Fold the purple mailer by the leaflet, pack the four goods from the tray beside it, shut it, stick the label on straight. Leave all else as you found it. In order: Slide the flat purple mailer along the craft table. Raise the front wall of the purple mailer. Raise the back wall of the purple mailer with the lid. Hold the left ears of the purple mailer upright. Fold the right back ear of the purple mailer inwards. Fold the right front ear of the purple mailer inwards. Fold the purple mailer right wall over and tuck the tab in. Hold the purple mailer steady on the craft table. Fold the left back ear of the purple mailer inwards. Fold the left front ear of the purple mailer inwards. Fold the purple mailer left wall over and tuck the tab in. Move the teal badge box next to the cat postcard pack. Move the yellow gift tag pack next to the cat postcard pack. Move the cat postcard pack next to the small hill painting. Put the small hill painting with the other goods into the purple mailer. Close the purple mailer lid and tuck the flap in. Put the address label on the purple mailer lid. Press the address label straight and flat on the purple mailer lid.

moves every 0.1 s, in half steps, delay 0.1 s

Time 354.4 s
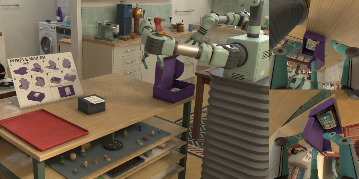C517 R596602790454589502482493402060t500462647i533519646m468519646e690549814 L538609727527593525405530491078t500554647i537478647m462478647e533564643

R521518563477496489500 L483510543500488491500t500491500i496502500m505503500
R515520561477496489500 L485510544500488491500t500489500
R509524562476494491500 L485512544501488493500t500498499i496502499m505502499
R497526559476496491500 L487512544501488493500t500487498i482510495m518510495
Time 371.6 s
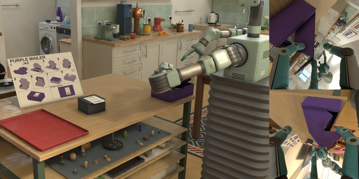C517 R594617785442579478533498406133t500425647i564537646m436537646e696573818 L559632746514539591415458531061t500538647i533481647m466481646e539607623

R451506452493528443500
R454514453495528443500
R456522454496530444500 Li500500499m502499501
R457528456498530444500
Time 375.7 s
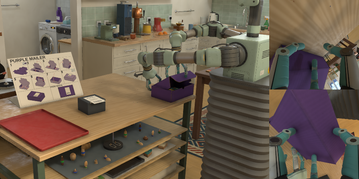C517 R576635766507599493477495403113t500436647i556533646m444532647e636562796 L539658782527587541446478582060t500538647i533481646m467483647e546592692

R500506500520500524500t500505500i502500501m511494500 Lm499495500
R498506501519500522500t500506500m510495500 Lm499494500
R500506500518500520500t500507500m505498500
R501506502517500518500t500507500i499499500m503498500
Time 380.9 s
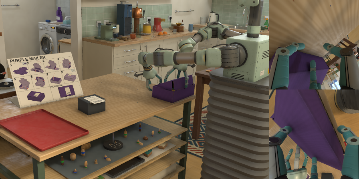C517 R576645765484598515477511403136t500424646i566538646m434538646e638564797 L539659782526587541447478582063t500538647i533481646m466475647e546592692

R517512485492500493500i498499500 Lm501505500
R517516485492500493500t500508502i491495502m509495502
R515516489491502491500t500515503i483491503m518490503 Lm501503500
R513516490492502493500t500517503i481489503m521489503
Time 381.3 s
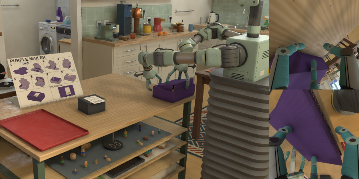C517 R578647764488599511477508403127t500427647i560534648m438535647e638565798 L539658782526587541447478582061t500538647i533481646m466480647e546592692

R511516490492500493500t500509501i491495501m511494502
R508516494492500493500t500499500i502501500m501500501
R507516497t500493499i509505499m495504500
R505512497496500495500t500489498i515509497m487510497
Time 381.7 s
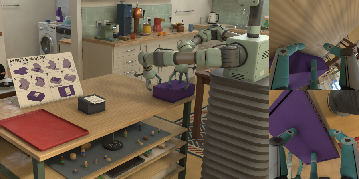C517 R580650762492599507477505403103t500437649i550529649m448528649e638568798 L539658782526587541447478582061t500538647i533481646m467481647e546592692

R503510496t500491498i512507497m485511496
R501508497t500494499i508505498m486510496
Rt500496499m491507497
Rm500501500
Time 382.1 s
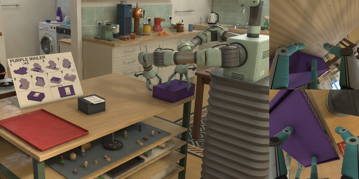C517 R580651762493600506477504403134t500427647i563537647m432540645e638569798 L539658782526587541447478582061t500538647i533481646m467481647e546592692

R503502501m504497502
Rm505496502
hold
hold
R503478501499494498500t500494500i506503500m497501501 L477464484506504513500t500495500i496502500m505503500
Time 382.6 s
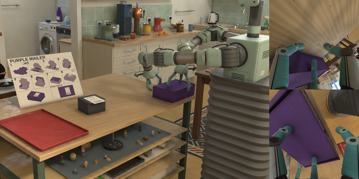C517 R580651762493600506477505403134t500425646i563537647m434539646e637569798 L539658782526587541447478582061t500538647i533481646m467481647e546592692

R504452503500488496500t500487497i513508496m488506497 L452430467512508525500
R502430504502482495500t500480491i519511490m481511490 L433406445516510534500t500495500i496502500m505503500
R504420505504482494500t500476484i522513485m478513485 L437404426518512538500t500499500i499500500m502501499
R506424513505482496500t500480485i520511485m481511485 L443412407518512538500t500492498i491505498m510506497
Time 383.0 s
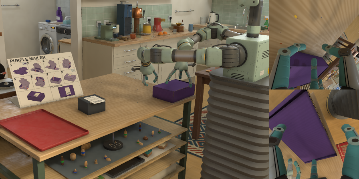C517 R580643763495600507485506401142t500404638i582548639m416548638e638563797 L529647776514587546456464582050t500533647i529483646m472484647e539584680

R507428525504482494500t500487489 L451418395519512540500t500499500i498501500m501500500
R511434537502480495500 L458428387516512539500t500494498i494504498m506504498
R512438545502480495500 L464432385514512540500t500502501i502499501m496498501
R514444553502482495500 L465436384514512540500t500502501
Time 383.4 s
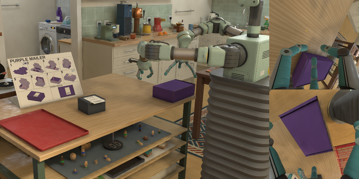C517 R581633767497600508495508400142t500392628i593553631m405555629e640556797 L521635760499584554470449580039t500528645i524486645m477487645e533577662

R516448557502482495500 L466438381512512541500
R516450557502482495500 L466440379512510541500e507476364
R516450559504482494500 L463442378512510541500e516484364
R516452559504482494500 L458448378511510541500e524492367
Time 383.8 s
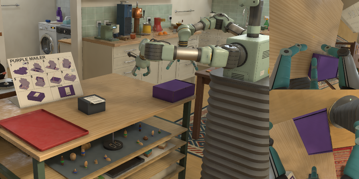C517 R583624776500600509506509401142t500392627i593553631m405555629e646550799 L514625740483578561488437577046t500531647i527485646m473485646e532572638

R517452560504482494500 L456456377511510541500e532502370
R517454560502482495500 L450462380509508542500
R517454560502482495500 L448468379509508542500
R517454560502482495500 L443474379507506543500
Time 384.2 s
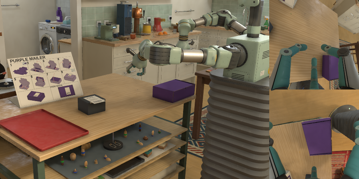C517 R585616786502599510517510402142t500392627i593553631m405555629e651545800 L506618720469568566508432573046t500531647i527485646m473485646e538571614

R517454560501482493500 L440480380507506543500
R515454561501482493500 L437482379507506543500
R515454561503482492500 L437484379507506543500
R515454561502480495500 L437484379505504544500
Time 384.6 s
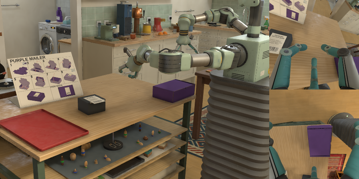C517 R588608798505599512529510405142t500392627i593553631m405555629e655540800 L493614697455554571530434569046t500531647i527485646m473485646e550577591

R517452560502482495500 L437484379505504544500
R517454560502482495500 L437484379505502544500
R516454559502482495500 L439484383505502544500
R514462549502484495500 L449486400504500538500
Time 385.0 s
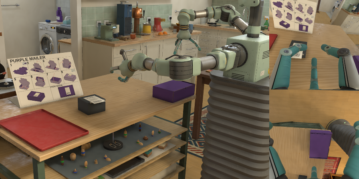C517 R590601808507599513539509409142t500392627i593553631m405555629e657536799 L482612677445539573547442566046t500531647i527485646m473485646e560580580

R512470539502488495500 L459488422503500530500
R510476531500490496500 L467490438502498523500
R511478528501492497500 L472490445501498522500
R508482523501494497500 L477492456500498518500
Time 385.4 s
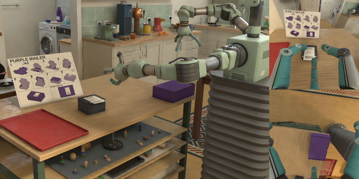C517 R591597813509599514545508411142t500392627i593553631m405555629e657535798 L476610666440530574555448566046t500531647i527485646m473485646e563580576

R509486514 L487492473
L497494488
hold
R503498501
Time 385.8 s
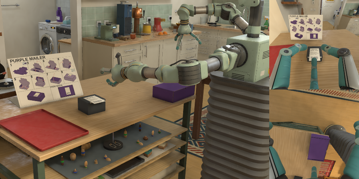C517 R592595815509599514547508412142t500392627i593553631m405555629e657534797 L473610661437526573558452566046t500531647i527485646m473485646e565582575

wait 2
R504504500 L505500502
R504516500e495518498 L505512502e495520504
R504530500e495534498 L505526502e495536504
R504546500e495550498 L504542500e495552504
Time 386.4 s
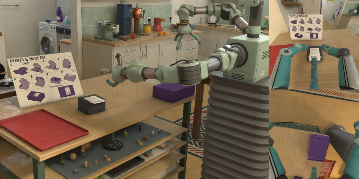C517 R592596816509599515547509412142t500392627i593553631m405555629e657534797 L473610661437526573557452566046t500531647i527485646m473485646e565583575

R504558498e494560501 L504556500e495556504
R504562498e494562501 L504562500e495558504
R504558500e494560501 L503556501e495556504
R504554500e495558498 L504550500e495554504
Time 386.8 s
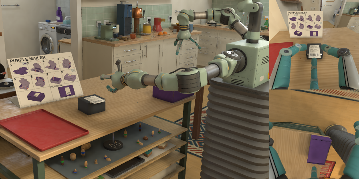C517 R592605816509599514547508412142t500392627i593553631m405555629e657543798 L473620662437526573557452566046t500531647i527485646m473485646e565592575

R504550500e495556498 L504548500e495552504
R504550500e493556499 L504548500e495552504
R504548500e493554499 L504546500e495550504
R503546501e495552498 L503542501e495548504
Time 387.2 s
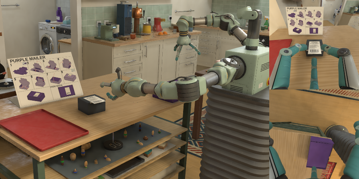C517 R592614816509599514547508412142t500392627i593553631m405555629e657552798 L473629662437526573558452566046t500531647i527485646m473485646e565601575

R502546499e495552498 L504544500e495546504
R504544498e494550496 L504542500e495544504
R504548498e495552498 L504544500e495548504
R504546500e495552498 L505542502e495548504
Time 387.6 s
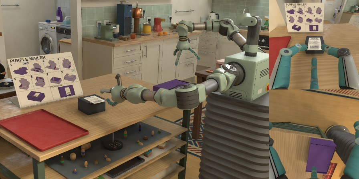C517 R592623816509599514547508412142t500392627i593553631m405555629e657560798 L473637661437526573557452566046t500531647i527485646m473485646e565609575

R503544501e495552498 L505542502e495548504
R503546501e495552498 L504544500e495546504
R504544500e495550498 L504542500e495546504
R504538498e494548496 L503536501e495544504
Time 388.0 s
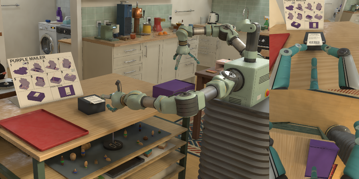C517 R592631816509599514547508412142t500392627i593553631m405555629e657569798 L473645661437526573558452566046t500531647i527485646m473485646e565618575

R504526498e495538494 L503522501e496536502
Le496520502
hold
L505496502
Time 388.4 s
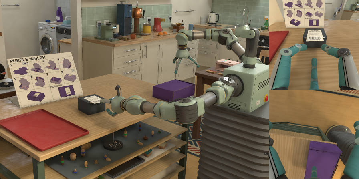C517 R592636816509599514547508412142t500392627i593553631m405555629e657575797 L473651661437526573557452566046t500531647i527485646m473485646e565624575

hold
hold
R503500501
L504498503
L489500523501500502500
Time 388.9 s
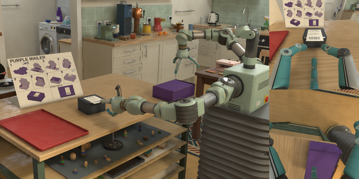C517 R592636816509599514547508412142t500392627i593553631m405555629e657575797 L473651662437526573558452566046t500531647i527485646m473485646e565624575

L472502548503500501500
L461504563
L461504558
L464504550
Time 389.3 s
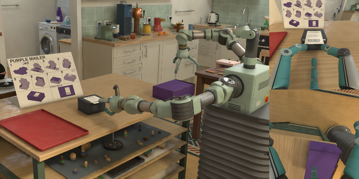C517 R592636816509599514547508412142t500392627i593553631m405555629e657575797 L469651668438526574558451566046t500531647i527485646m473485646e560622580

L468504544
L470504540
L480504529
hold
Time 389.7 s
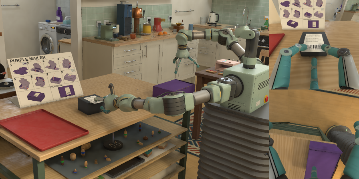C517 R592636816509599514547508412142t500392627i593553631m405555629e657575797 L463653675437526574558452566046t500531647i527485646m473485646e553621587

L499496507500498500500
L503494501
hold
hold
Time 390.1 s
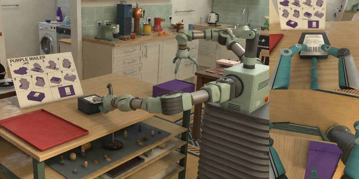C517 R592636816509599514547508412142t500392627i593553631m405555629e657575797 L461653677437526573557451566046t500531647i527485646m473485646e551622589

hold
Lt500495500i496502500m504502500
hold
Lt500494500i496502500m504502500
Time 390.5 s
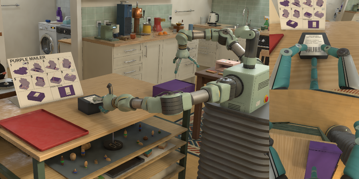C517 R592636816509599514547508412142t500392627i593553631m405555629e657575797 L461653677437526573557451566040t500527647i525486647m475486646e551622589

Lt500495500i496502500m504502500
Lt500495500i496502500m504502500
Lt500495500i496502500m504502500
Lt500495500i496503500m504502500
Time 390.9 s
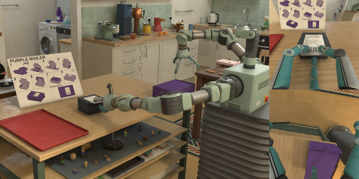C517 R592636816509599514547508412142t500392627i593553631m405555629e657575797 L461653677437526573557451566031t500522647i521488647m479488646e551622589

Lt500495500i496503500m504502500
Lt500495500i496503500m504502500
Lt500495500i496502500m504502500
Lt500495500i496502500m504502500
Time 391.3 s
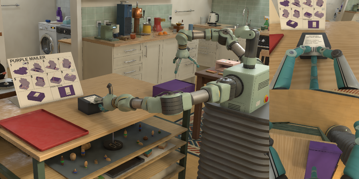C517 R592636816509599514547508412142t500392627i593553631m405555629e657575797 L461653677437526573557451566020t500516647i516491647m483490646e551622589

Lt500494500i495502500m504503500
Lt500494500i495502500m504503500
Lt500500499i495503500m504503500
Li495503500m504502500
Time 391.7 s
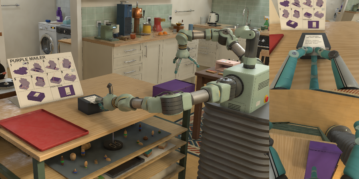C517 R592636816509599514547508412142t500392627i593553631m405555629e657575797 L461653677437525573557451566009t500511648i511493647m488493647e551622589

Li495503500m505502500
Li494503499m505502500
Li494502499m505503500
Lt500499500i495501498m502501499
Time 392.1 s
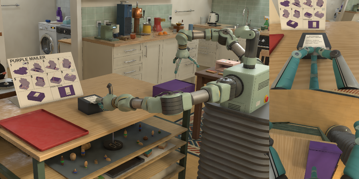C517 R592636816509599514547508412142t500392627i593553631m405555629e657575797 L461653677437526573557451566005t500513647i509497648m493495647e551622589

Lt500488494i482508488m515509489
Lt500477486i469516474m527516476
Lt500472480i463518464m534520465
hold
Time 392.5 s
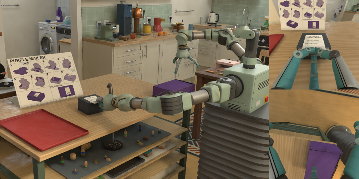C517 R592636816509599514547508412142t500392627i593553631m405555629e657575797 L461653677437525573557451566000t500509645i506501646m495496646e551622589

Li465516466
Lm532520467
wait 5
L513496490
L527488472
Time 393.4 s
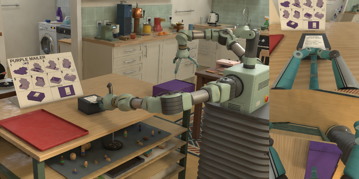C517 R592636816509599514547508412142t500392627i593553631m405555629e657575797 L461653677437525573557451566000t500508644i506501645m495496645e551622589

L541478456
L548470447t500475482
L543464455
L535462466t500480487i470513475m525517477
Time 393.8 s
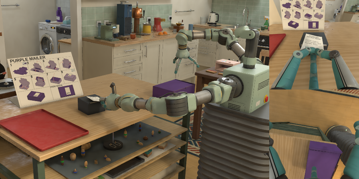C517 R592636815509599515547509412142t500392627i593553631m405555629e657575797 L466650671437525574558451566000t500508644i506501645m497496645e556621584

L534452469t500483490i473511479m522516481
Re493504499 L535438466e536516468
L534422464
L532414465m522516480
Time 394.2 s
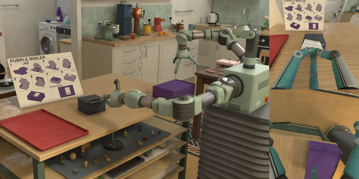C517 R592636816509599514547508412142t500392627i593553631m405555629e657575797 L472642665437526573557451566000t500508644i506501645m497496645e562622577

L526432475t500482489
L516458488
hold
hold
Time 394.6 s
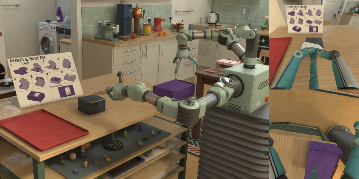C517 R592636816509599514547508412142t500392627i593553631m405555629e657575797 L475632661437526573557451566000t500508645i506501645m497496645e567624574

hold
hold
hold
hold
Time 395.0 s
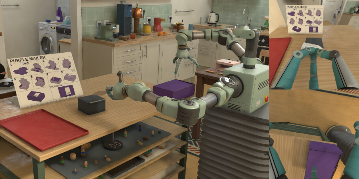C517 R592636816509599514547508412142t500392627i593553631m405555629e657575797 L475632661437526573557451566000t500508645i506501645m497496645e567624574

L504494500
L505494502
hold
hold
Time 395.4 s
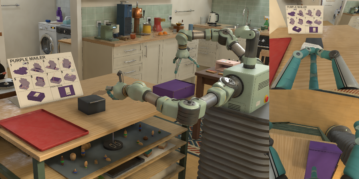C517 R592636816509599514547508412142t500392627i593553631m405555629e657575797 L475632661437526573557451566000t500508645i506501645m497496645e567624574

hold
L525486539498506496500
L547478577498512492500
L564470609498516490500
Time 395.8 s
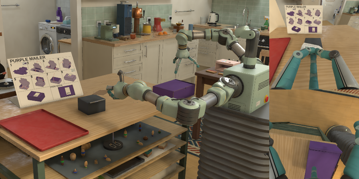C517 R592636816509599514547508412142t500392627i593553631m405555629e657575797 L477631664438527574558451565000t500508645i506501645m497496645e567624574

L570470617497518488500
L573470618497518488500
L575472617497516488500
L578476616497514488500
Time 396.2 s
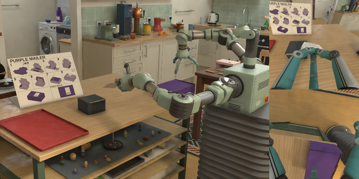C517 R592636816509599514547508412142t500392627i593553631m405555629e657575797 L488627684448532579561448560000t500508645i506501645m497496645e560620579

L582478614497512488500
L587482611495510489500e451460565
L589484611495508489500e451456569
L593486609495506489500e451454578
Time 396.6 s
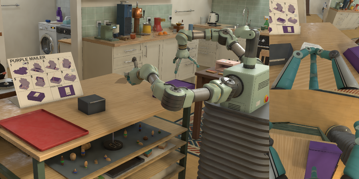C517 R592636816509599514547508412142t500392627i593553631m405555629e657575797 L502624703456537582561445558000t500508645i506501645m497496645e552615588

L592486607495504489500e451452585
L592488607495504489500e452452595
L592488607496504491500e455450603
L596488605496504491500
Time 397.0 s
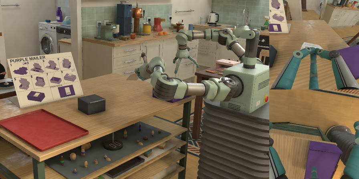C517 R592636816509599514547508412142t500392627i593553631m405555629e657575797 L516622721461542582559443558000t500508645i506501645m497496645e544607601

L600490601496500491500
L605492597498494490500
L611496591498490490500e480444642
L617496584498484490500
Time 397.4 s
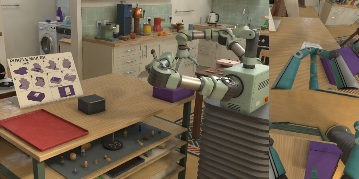C517 R592636816509599514547508412142t500392627i593553631m405555629e657575797 L535622740462547580554441560000t500508645i506501645m497496645e537596626

L621498578498478490500
L625502574497474493500
L628504570497470493500e545420691
L629506568497470493500t500480487i470513475m525518476e570420692
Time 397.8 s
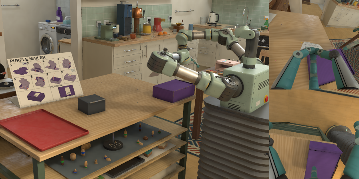C517 R592636816509599514547508412142t500392627i593553631m405555629e657575797 L552622751455550574544440567000t500508645i506501645m497496645e538587646

L626506567498470492500t500481488i471512477m524517478
L616510565499472494500t500478485i469514472m526518474
L606516561498478496500t500479486i469513474m526518475e597458647
L585524555498484496500t500483489i473511479m522516480e587472616
